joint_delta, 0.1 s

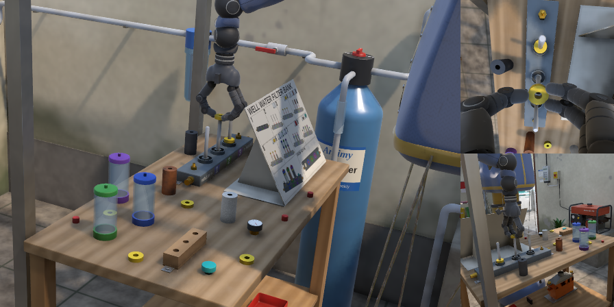R joints 93 50 -117 88 -65 2 -52, 802 -447 155, 1 0 -100, -100 -1 -1, 26, tips 0 -26 158, 15 23 160, -15 23 160. Torso joints 882. Base. Camera -21 1427 798, 36 -87 -35, -91 -41 8

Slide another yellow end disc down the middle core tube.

R496499500497503498499485t500504499i500497499m500496499 B500500500
